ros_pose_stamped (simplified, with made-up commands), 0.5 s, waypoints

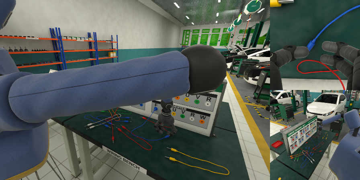R 854 -211 45, 16 7 -98, -39 92 0, 24, tips 0 -24 159, 15 23 160, -15 22 160. Base. Camera 257 -688 642, 53 78 -34, 83 -56 1
pose: {position: {x: 0.8538, y: -0.2112, z: 0.0452}, orientation: {x: -0.198, y: 0.976, z: 0.018, w: 0.087}}
gripper: {position: 0.0243}
thumb: {thumb_x: 0.0000, thumb_y: -0.0240, thumb_z: 0.1585}
index: {index_x: 0.0152, index_y: 0.0230, index_z: 0.1603}
middle: {middle_x: -0.0152, middle_y: 0.0224, middle_z: 0.1601}
base: {forward: 0.0000, left: 0.0000, turn_left: 0.000}

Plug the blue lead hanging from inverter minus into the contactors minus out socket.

pose: {position: {x: 0.8621, y: -0.2157, z: 0.0251}, orientation: {x: -0.021, y: 0.996, z: 0.003, w: 0.090}}
thumb: {thumb_x: 0.0000, thumb_y: -0.0244, thumb_z: 0.1584}
index: {index_x: 0.0152, index_y: 0.0236, index_z: 0.1599}
middle: {middle_x: -0.0152, middle_y: 0.0223, middle_z: 0.1602}
base: {forward: 0.0001, left: 0.0001, turn_left: 0.000}
